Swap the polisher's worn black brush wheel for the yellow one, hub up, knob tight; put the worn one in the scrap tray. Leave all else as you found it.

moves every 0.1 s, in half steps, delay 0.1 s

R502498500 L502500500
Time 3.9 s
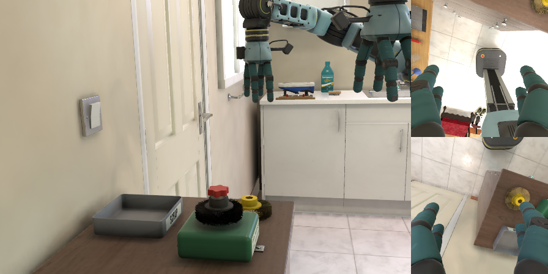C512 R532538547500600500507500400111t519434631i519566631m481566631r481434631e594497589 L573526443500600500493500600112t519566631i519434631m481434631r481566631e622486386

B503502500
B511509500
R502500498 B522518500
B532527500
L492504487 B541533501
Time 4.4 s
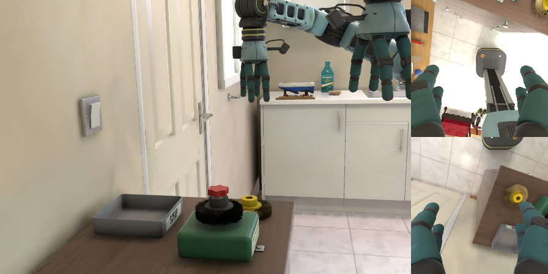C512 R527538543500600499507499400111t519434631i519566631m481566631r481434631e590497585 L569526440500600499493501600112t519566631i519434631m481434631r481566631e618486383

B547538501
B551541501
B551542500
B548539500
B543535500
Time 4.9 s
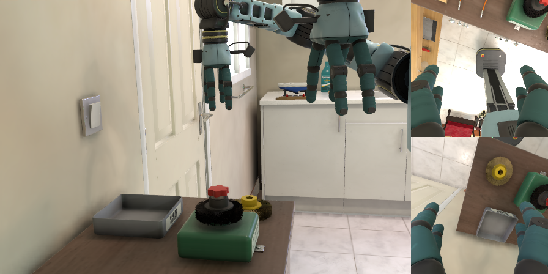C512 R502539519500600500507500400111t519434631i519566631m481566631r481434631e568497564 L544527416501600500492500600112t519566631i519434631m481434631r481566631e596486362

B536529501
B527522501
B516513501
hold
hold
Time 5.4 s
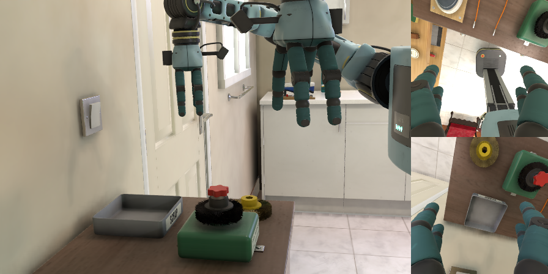C512 R489538505500600500508500400111t519434631i519566631m481566631r481434631e552497550 L530527402501600500492500600112t519566631i519434631m481434631r481566631e581485347

hold
hold
hold
hold
hold
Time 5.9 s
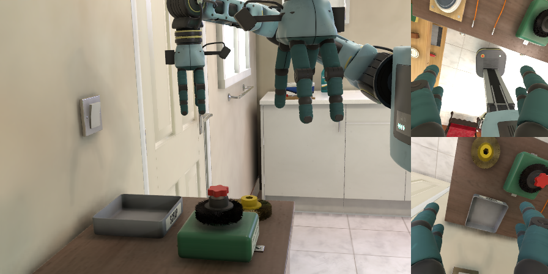C512 R490538507500600500508500400111t519434631i519566631m481566631r481434631e552497549 L531526404500600500492500600112t519566631i519434631m481434631r481566631e581486347

hold
hold
R505510505500490500500t500509500i500491500m500491500r500509500 L498506516500514500500t500490500i500510500m500510500r500490500
R503524508500476500500t500512500i500488500m500488500r500512500 L488514532500530500500t500488500i500512500m500512500r500488500
R502546518500458500500t500511500i500489500m500489500r500511500 L473528558500556500500t500489500i500511500m500511500r500489500
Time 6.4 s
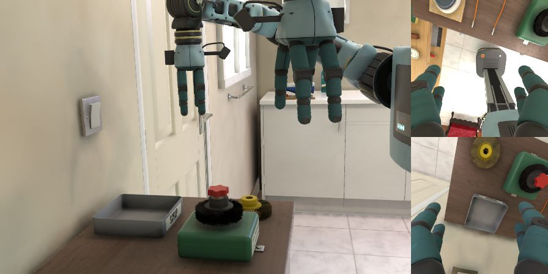C512 R490539507500600500510500400106t519439632i519561632m481561632r481439632e552497550 L531527404500600500495500600106t519560632i519439632m481439632r481561632e581485347

R501562530500442500500t500511499i500490499m500490499r500510499 L465536581500576500500t500489500i500511500m500511500r500489500
R505574546500436500500t500511500i500489500m500489500r500511500 L459542599500590500500t500489500i500511500m500511500r500489500e425502565
R507578560500438500500t500511500i500489500m500489500r500511500 L458546608500598502500t500489500i500511500m500511500r500489500e422506574
R509566559498452502500t500512500i500488500m500488500r500512500 L457548612502602502500t500489500i500511500m500511500r500489500e421512580
R508550553500468502500t500512500i500489500m500489500r500511500 L456548610502604502500t500489500i500511500m500511500r500489500e421520584
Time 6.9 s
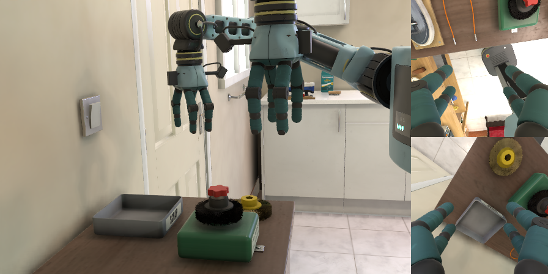C512 R490553515500600500547500412068t519459631i519543631m481543631r481457631e554505557 L523535422501600499551500586068t519541631i519457631m481457631r481543631e566486360

R506528534t500510500i500489500m500489500r500511500 L456548610502604502500t500496500i500511500m500511500r500489500e424528587
R504514518t500505500i500495500m500495500r500505500 L456550608502604502500t500495500i500504500m500504500r500496500e428534591
R502504504500498500500t500503500i500495500m500495500r500505500 L456552608502602502500i500504500m500504500r500496500e433540596
R504500500t500503499i500496499m500496499r500504499 L456554608502602502500t500492498i500510498m500510498r500490498e439544600
Rt500510498i500485497m500485497r500515497 L458558606502598502500t500499499i500501499m500501499r500499499
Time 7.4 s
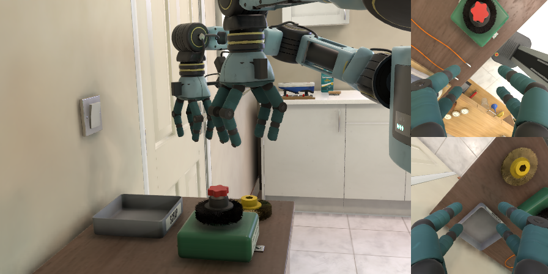C512 R490556520499600500554500416049t519469631i519534631m481534631r481466631e556507560 L515543441501600499591500541051t519533631i519466632m481466632r481534632e555490373

Rt500504499i500494499m500494499r500506499 L460560601502592502500i500500499m500500499r500500499
Rt500498501i500501501m500501501r500499501 L463564595502584502500t500502501i500497501m500497501r500503501
Ri500505501m500505501r500495501 L466566585502574502500
L472562568502558502500
L480552551500542502500
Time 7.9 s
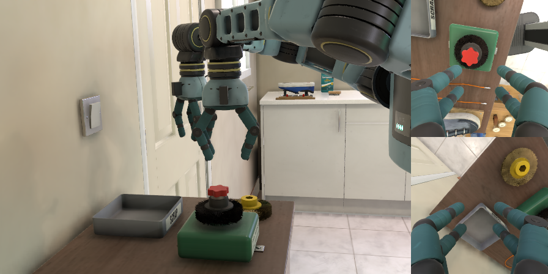C512 R490556520499600500553500416042t519471631i519529631m481529631r481471631e556507560 L507555460501600499599499486049t519532631i519467631m481467631r481533631e546500392

L487534530500526502500
hold
L498506504
hold
hold
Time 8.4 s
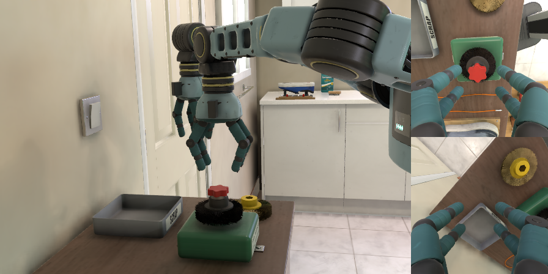C512 R490556520499600500553500415044t519470631i519530631m481530631r481470631e556507560 L504561465500600499596500471049t519532631i519467632m481467632r481533632e544505399

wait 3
R504498498 L505498495
R505496495
L505498495
hold
L504498498
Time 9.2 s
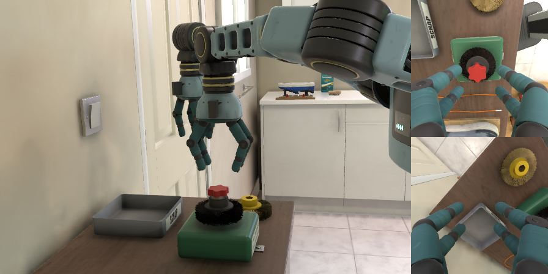C512 R491556519499600500553500415044t519470631i519530631m481530631r481470631e556507560 L505561465500600500596500471049t519532631i519467632m481467632r481533632e544505399

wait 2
L497512488500494500500
L489528479502488500500
L488546479
L492556485
L499558492500496500500
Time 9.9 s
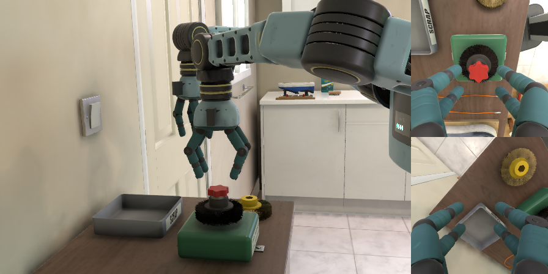C512 R491556519499600500553500415044t519470631i519530631m481530631r481470631e556507560 L503565463500600500597500475049t519532631i519467632m481467632r481533632e543506398

L502552496
L504536498
L504520498
hold
hold
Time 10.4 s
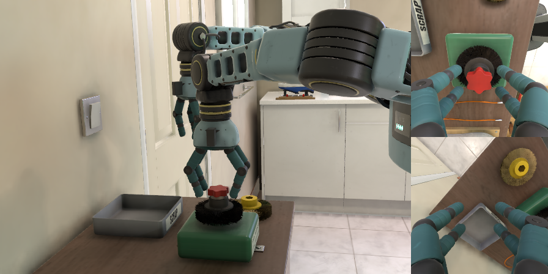C512 R491556520499600500553500415044t519470631i519530631m481530631r481470631e556507560 L503573463500600500597500477049t519532631i519467632m481467632r481533632e542510397

hold
hold
Lt500494500i500506500m500506500r500494500
Lt500488500i500512500m500512500r500488500
L502500498500498502500t500488500i500513500m500513500r500487500
L502500498500496502500t500487499i500513499m500513499r500487499
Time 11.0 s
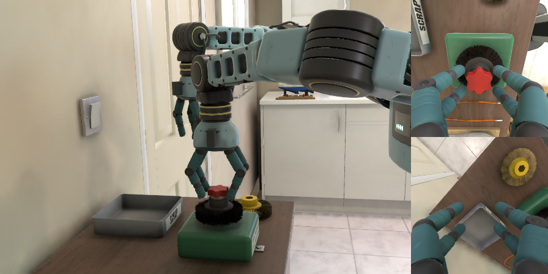C512 R491556519500600500553500415044t519470631i519530631m481530631r481470631e556507560 L503573462500600500597500477034t519524631i519474632m481474632r481526632e542510397

L502500498500490500500t500497499i500505498m500505498r500495498
L502500498500484500500t500493497i500512495m500512495r500488495
L502498498500472500500t500491496i500516494m500514494r500486494e503494506
L502498498500460500500t500492497i500513495m500511496r500489496
L504496498500438500500t500492497i500514495m500511496r500488495
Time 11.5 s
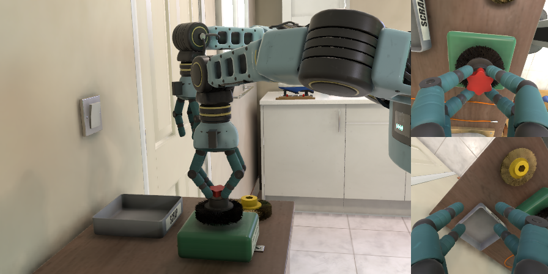C512 R491556520500600500553500415044t519470631i519530631m481530631r481470631e556507560 L502574463500600500599500489016t519516630i519484630m481485629r481516629e542509397

L504496498502416500500t500490497i500515494m500514495r500485494
L504496498502390500500t500488495i500518492m500517493r500482492
L504496498500370500500t500487495i500521491m500519492r500480491e507484507
L504496498500356500500t499486494i500523489m500521490r500477489
L504496498500350500500t499488495i500521490m500518491r500480491
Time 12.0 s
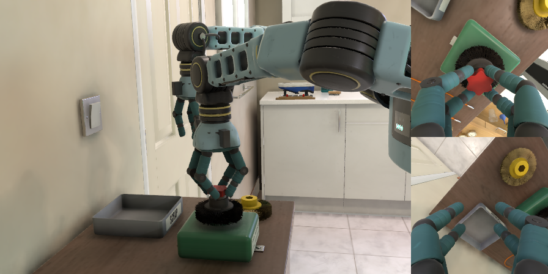C512 R491556519500600500553500415044t519470631i519530631m481530631r481470631e556507560 L503574463501600500589500546014t520514629i519484630m481487629r481515629e543508398

L504496498500348500500t499487494i500523489m500520490r500478489
L502496498500346500500e510478515
L502494498500346500500
L502494498500346500500
L502494498500346502500
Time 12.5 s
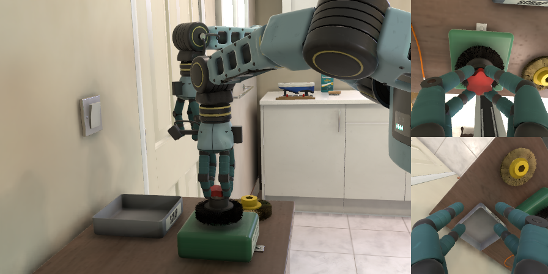C512 R491556519500600500553500415044t519470631i519530631m481530631r481470631e556507560 L503574463501600500499500600013t519514629i519485629m481487629r481514629e545503400

L502494498500346502500
L502494498500346500500e514476518
L502494496500346500500
L502494496500346500500
L502494496500346500500e510486515
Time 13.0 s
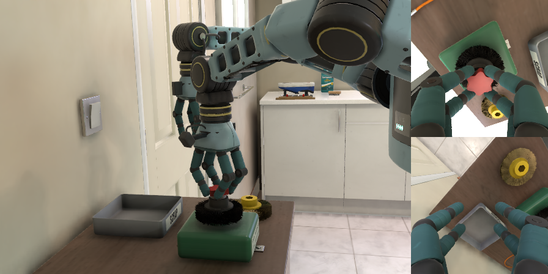C512 R491556520500600500553500415044t519470631i519530631m481530631r481470631e556507560 L503574463500600500415500552013t519514629i519485629m481487629r481514629e547498403

L502494496500348500500
L502494496500348500500e503498506
L502494496500348500500e500500504
L502494496500346500500e498504500
L502494496500346500500e496508498
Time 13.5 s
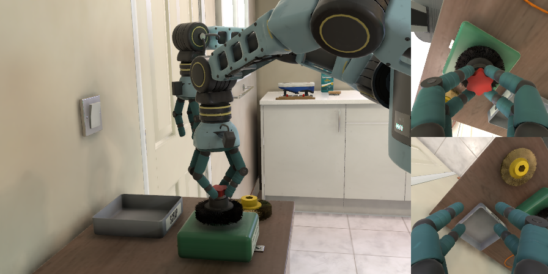C512 R491556520500600500553500415044t519470631i519530631m481530631r481470631e556507560 L503574463500600500406500465013t519514629i519485629m481487629r481514629e548497404

L502494496500346500500
L502494496500346500500e498504500
L504494496500354500500
L504494496500392500500e500502500
L504494496500434500500
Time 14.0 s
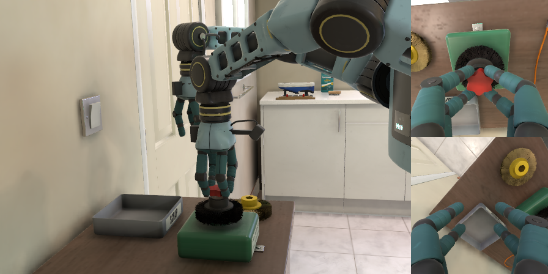C512 R491556520500600500553500415044t519470631i519530631m481530631r481470631e556507560 L503574463500600500478500402013t519514629i519485629m481487629r481514629e548497404

hold
R504498498
hold
hold
L504494496500506500500t499491496i501518492m501515492r501483492
L504494496500512500500t500497499i500506498m500505498r500494498
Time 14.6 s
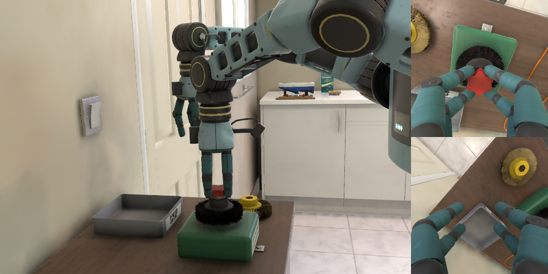C512 R491556520500600500553500415044t519470631i519530631m481530631r481470631e556507560 L503574463500600500498500400013t519514629i519485629m481487629r481514629e548497404

L504496496500524500500t500501500i500499500m500499500r500501500
L504496496500540502500t500503500i500497500m500497500r500503500
L504496496500574502500t500505500i500496500m500496500r500504500
L504498498500608500500t499510501i500493500m500490501r500509501
L504498498500634500500t499512501i500492500m500488501r500510501
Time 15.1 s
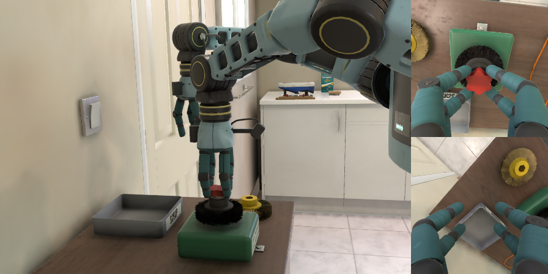C512 R491556520500600500553500415044t519470631i519530631m481530631r481470631e556507560 L502573463500600500479500402022t520518629i519480630m481483630r481518629e548497403

L504500498500646500500t499508501m500488501r500507501
L504500498500650502500t500502501i500497501m500493501
L502500498500652502500m500499501
L504500498498654502500m500502500
L502498498498654500500
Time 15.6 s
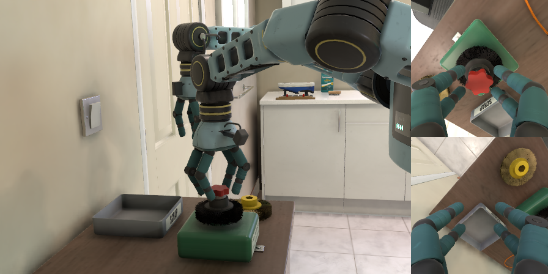C512 R491556519499600500553500415044t519470631i519530631m481530631r481470631e556507560 L503573462500600500410500457039t519527631i519472631m481470631r481526631e545502400

L504498498500654500500
L502498498500652500500
L504498498500652500500
L502500498500652502500e494518497
L504498498500652502500
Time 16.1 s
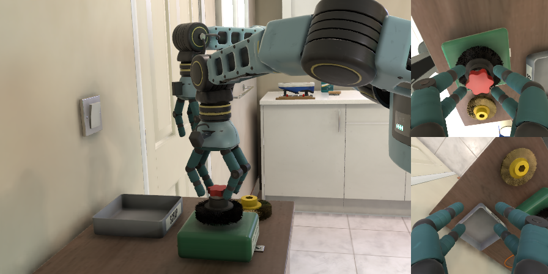C512 R491556520500600500553500415044t519470631i519530631m481530631r481470631e556507560 L503573463500600500416500554038t519527631i519473631m481472631r481526631e543507398

L504500498500654502500
L504498498500654500500
L502498498500654500500
L502500498500652500500
L502500498500652500500
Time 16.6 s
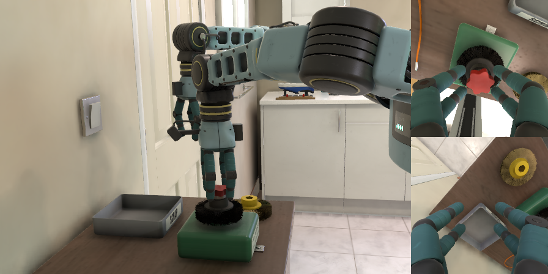C512 R491556520499600500553500415044t519470631i519530631m481530631r481470631e556507560 L503573462500600500501500600038t519527631i519473631m481472631r481526631e542510397

L504500498500652500500
L504498498500652502500
L504498498500654500500e498512500
L502498498500654500500
L502498498500654500500
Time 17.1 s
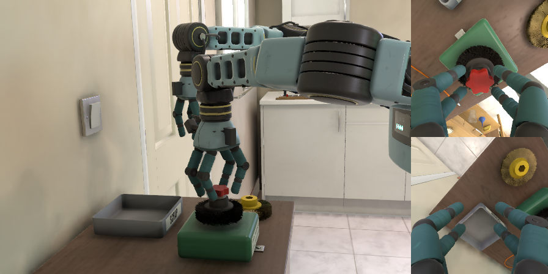C512 R491556520500600500553500415044t519470631i519530631m481530631r481470631e556507560 L503573462500600500585500553038t519527631i519473631m481472631r481526631e541513396

L502498498500652500500
L502500498500652502500
L504500498500646500500
L504500498500608500500
L504498498500564500500
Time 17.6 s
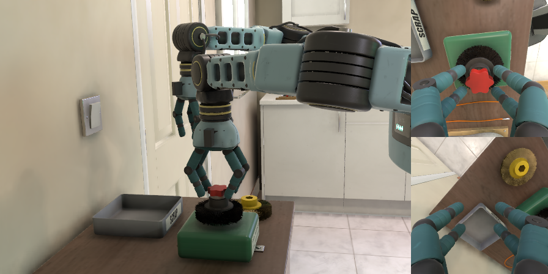C512 R491556520500600500553500415044t519470631i519530631m481530631r481470631e556507560 L503573463500600500591500458038t519527631i519473631m481472631r481526631e541516395

L502498498500528500500
hold
hold
L504500498
Lt500494500i500506500m500506500r500495501
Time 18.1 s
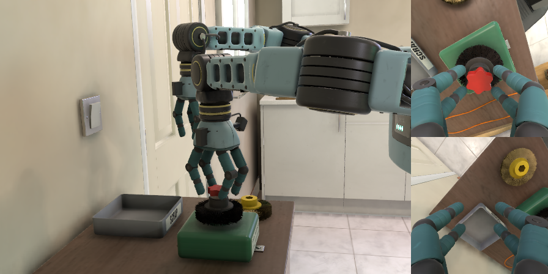C512 R491556520500600500553500415044t519470631i519530631m481530631r481470631e556507560 L502573462500600500575500434038t519527631i519473631m481472631r481526631e541516396

L504500498500496500500t500488500i500512500m500512500r500489501
L504498498500490500500t500488500i500513500m500512500r500489500
L504498498500478500500t500499499i500503499m500502499r500497499
L502498498500460500500t500499498i500506497m500504498r500495497
L502498496500426500500t500496497i500511495m500508496r500491496
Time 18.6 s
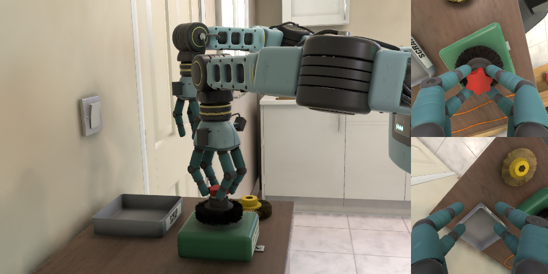C512 R491556520500600500553500415044t519470631i519530631m481530631r481470631e556507560 L503573463500600500579500439022t519518631i519480632m481482631r481519631e541516396

L502498498500392502500t500493498i500512496m500509497r500490497e502490504
L504498498500366502500t500493499i500513496m500509498r500489497
L504496498500354502500t499492498i500515495m500509497r500488496
L504496496502350500500t499492497i500515494m500511496r500487495
L502496498502348500500t499491497i500517494m500513495r500485495e504484504
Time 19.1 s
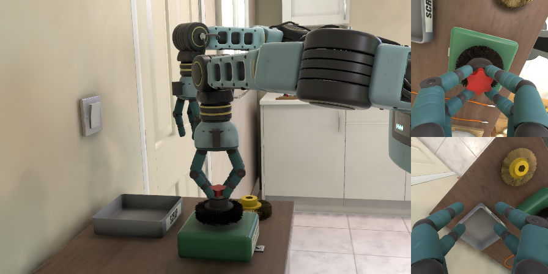C512 R491556520500600500553500415044t519470631i519530631m481530631r481470631e556507560 L503573463500600500598500518016t519515630i519483630m481485630r481516630e541514396

L502496496502346500500m500514495r500485494
L502496496500346500500t500491497
L504496498500346500500m500513495
L504496498500346500500
L504496498500346502500
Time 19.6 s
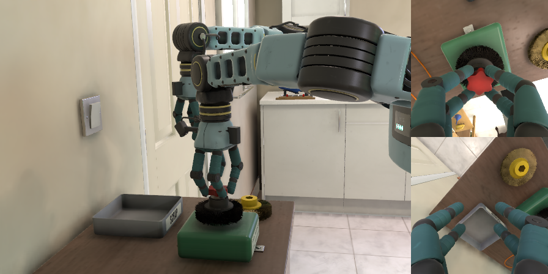C512 R491556520500600500553500415044t519470631i519530631m481530631r481470631e556507560 L503573463500600500547500588015t519515630i519484630m481486630r481515630e542512396

L502496498500346502500
L502496498500348500500e507480511
L502496498500348500500
L502496496500348500500
L502496496500346500500
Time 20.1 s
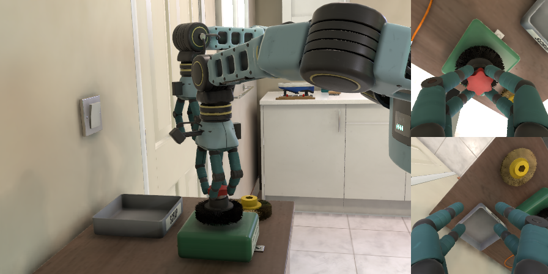C512 R491556520500600500553500415044t519470631i519530631m481530631r481470631e556507560 L503573463500600500451500587014t519515630i519484630m481486630r481515630e543508397

L502496496500346500500
L502496496500346500500
L502496496500346500500
L502496496500346500500e510476515
L502496496500346500500
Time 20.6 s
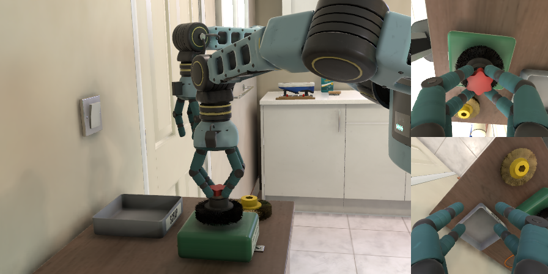C512 R491556520500600500553500415044t519470631i519530631m481530631r481470631e556507560 L503573463500600500400500504014t519515630i519484630m481486630r481515630e544505399

L502496496500346500500
L504496496500346500500
L504496496500348500500
L504496496500348500500
L504496496500354500500
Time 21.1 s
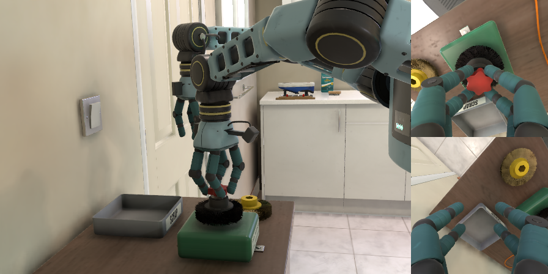C512 R491556520500600500553500415044t519470631i519530631m481530631r481470631e556507560 L503573463500600500451500413014t519514630i519484631m481486630r481515630e547499402

L504496496500392502500
L504496496500434502500
hold
Lt499493497i500513495m500510495r500488495
Lt499492496i500515494m500512494r500486494
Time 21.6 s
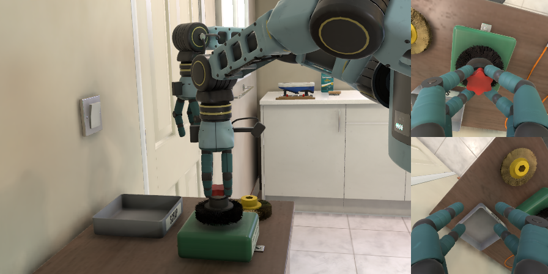C512 R491556520500600500553500415044t519470631i519530631m481530631r481470631e556507560 L503573463500600500497500400014t519514630i519484631m481486630r481515630e548497403

Lt499491496m500513494r500485494
L504496496500502500500t499493498i500512496m500511496r500489496
L504496496500504500500t500498500i500504499m500504499r500496499
L504496496500510500500t500501500i500499500m500499500r500501500
L504498498500522500500t500503500i500497500m500497500r500503500
L504498498500540500500t500505500i500496500m500495500r500505500
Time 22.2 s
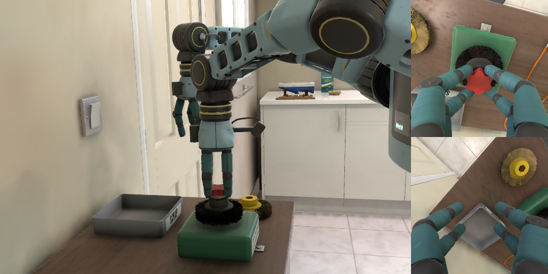C512 R491556520500600500553500415044t519470631i519530631m481530631r481470631e556507560 L503573463500600500496500400017t519515630i519482631m481484630r481516630e548497403

L504498498500576500500t499511500i500492499m500490500r500511500
L504498498500608500500t499512500i500491499m500489500r500510500
L504498498500634500500t499507501i500495500m500489501r500506501
L504500498500646500500t500502501m500495501
L502500498500652500500m500500501
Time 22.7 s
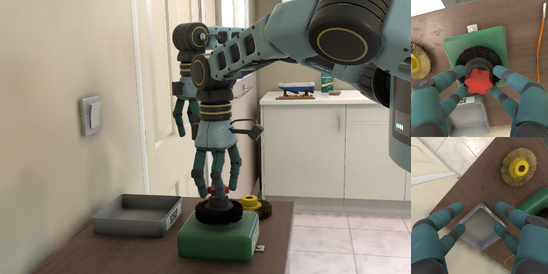C512 R491556520499600500553500415044t519470631i519530631m481530631r481470631e556507560 L503573462500600500449500414039t519528630i519473631m481472631r481526631e546499401

L502500498500652500500m500502500e491522493
L502498498500652502500
L502498498500652502500
L504498498500654502500m500501500
L504500498500654500500
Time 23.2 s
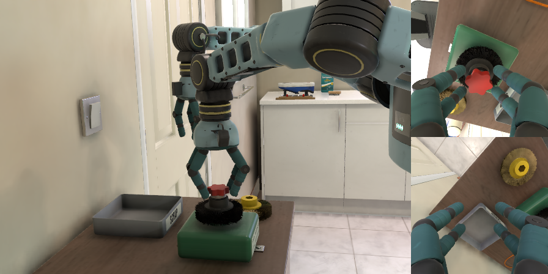C512 R491556520500600500553500415044t519470631i519530631m481530631r481470631e556507560 L503573462500600500400500496038t519527631i519473631m481472631r481527631e545503399

L504500498498654500500
L502500498500654500500
L502498498500654502500
L502498498500652502500
L504498498500652502500
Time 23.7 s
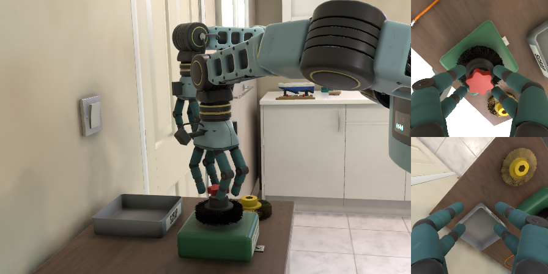C512 R491556520499600500553500415044t519470631i519530631m481530631r481470631e556507560 L503573462500600500444500583038t519527631i519473631m481473631r481527631e543508397

L504500498500654500500
L504500498500654500500
L504500498500654500500e496514500
L502498498500652500500
L502498498500654500500
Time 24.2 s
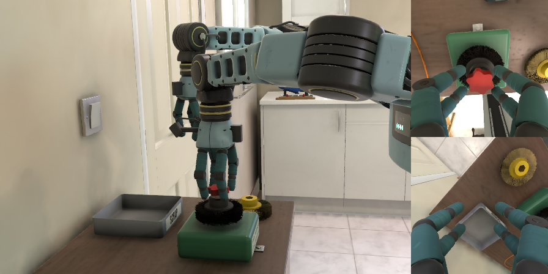C512 R491556520499600500553500415044t519470631i519530631m481530631r481470631e556507560 L503573462500600500540500591038t519527631i519473631m481473631r481527631e542512396

L502498498500654500500
L504500498500654500500
L504498498500652500500
L504500498500652502500
L502500498500652500500
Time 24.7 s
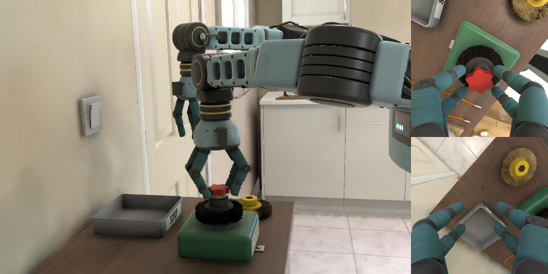C512 R491556520499600500553500415044t519470631i519530631m481530631r481470631e556507560 L503573462500600500599500515038t519527631i519473631m481473631r481527631e541514396

L502498498500646500500
L502498498500610500500
hold
hold
hold
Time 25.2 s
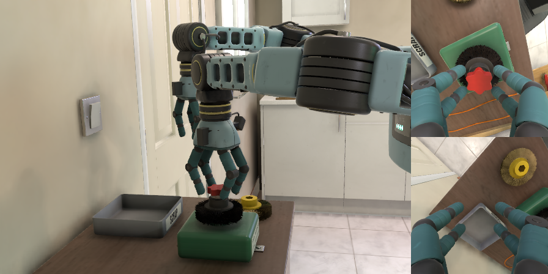C512 R491556520500600500553500415044t519470631i519530631m481530631r481470631e556507560 L503573463500600500577500436038t519527631i519473631m481473631r481527631e541516395

hold
hold
L504500498500496500500t500494500i500506500m500506500r500493500
L504500498500490500500t500488500i500512500m500512500r500487500
L504500498500478500500t500488500i500512500m500512500
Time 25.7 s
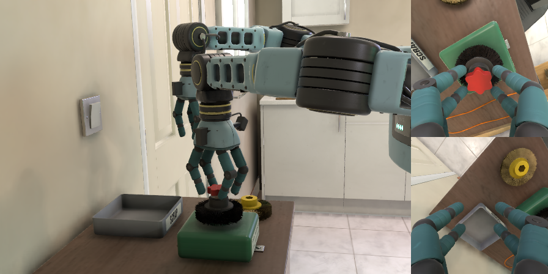C512 R491556520500600500553500415044t519470631i519530631m481530631r481470631e556507560 L503573462500600500575500434028t519522631i519477631m481478631r481521632e541517395

L502498498500460500500t500498499i500503499m500504499r500496499
L502498498500426500500t500497498i500505497m500506497r500494497e503488506
L502498498500392500500t500495497i500510496m500510495r500490495
L502498498500366502500r500491496
L502496498500354502500t500494498i500510497m500510497r500490496
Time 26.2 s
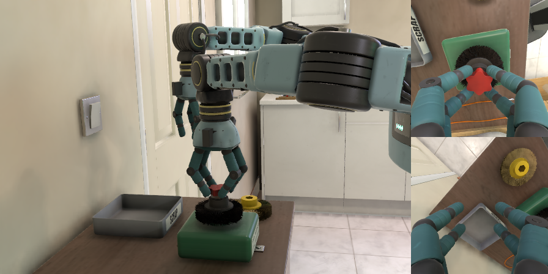C512 R491556520500600500553500415044t519470631i519530631m481530631r481470631e556507560 L503573463500600500595500469017t519517630i519483630m481484630r481515630e541515396

L504496498500348502500t500494498i500511496m500511496r500488495
L504496498502348500500t499493497i500512495m500511496r500486494
L504496498502346500500
L504496496502346500500t499491497i500515494m500513495r500484493
L504496496500346500500r500484494
